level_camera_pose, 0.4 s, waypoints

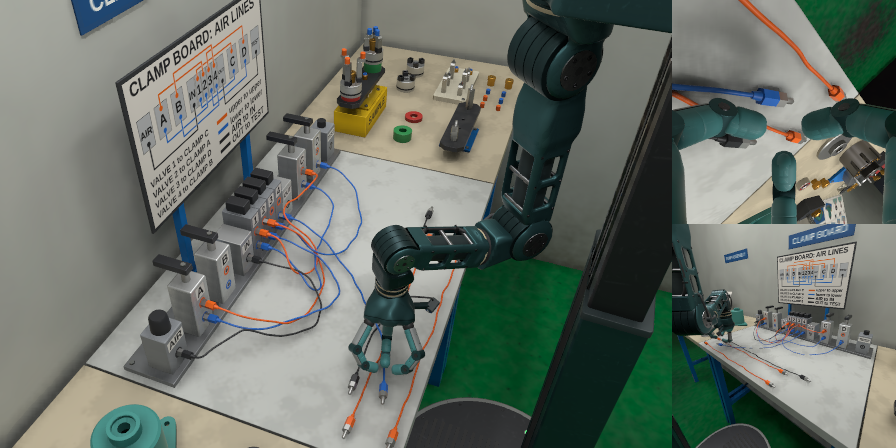R 91 924 698, -7 82 -57, -9 -57 -82, 29, tips 0 -23 137, 20 11 136, -20 11 136. Base. Camera 973, 0 64 77, 100 0 0
R523731425493582443491443418029t500500500i500500500m500500500 B500500500

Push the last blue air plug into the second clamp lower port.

R523731424493582443491443418024t500508506
